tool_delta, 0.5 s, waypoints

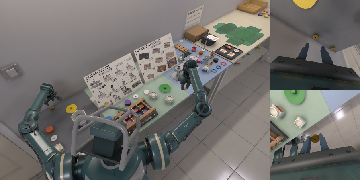R 317 882 820, 0 100 0, 96 0 28, 28. L -688 949 781, -37 91 20, -46 1 -89, 41. Base. Camera 1056, -3 73 68, 100 5 0

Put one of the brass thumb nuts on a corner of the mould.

R500500500500500500491 L491498554522493545500 B500500500
